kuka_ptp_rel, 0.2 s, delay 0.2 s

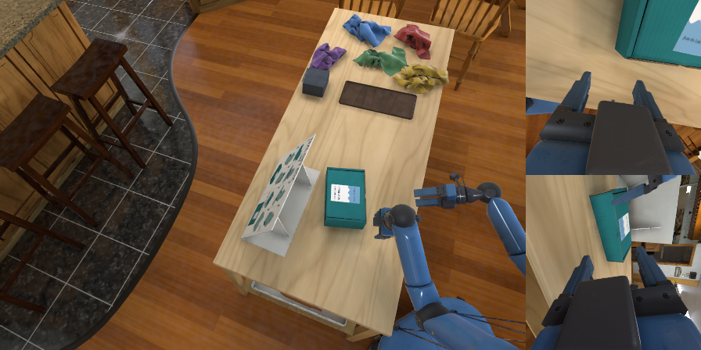R joints 5 5 105 58 -72 -149, 577 -80 131, 54 76 -37, 21 30 93, 74. L joints -13 20 102 0 -109 69, 567 99 93, 22 -6 -97, 80 -56 21, 72. Torso joints 557. Base. Camera 346 622 1296, 46 -18 -87, -47 -88 -7

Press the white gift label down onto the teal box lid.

R: PTP_REL {A1 0.00, A2 -0.40, A3 0.56, A4 0.01, A5 0.13, A6 -0.02}
R: GRIP(90.1)
L: PTP_REL {A1 -0.08, A2 -0.28, A3 0.65, A4 -0.05, A5 -0.24, A6 0.06}
L: GRIP(89.7)
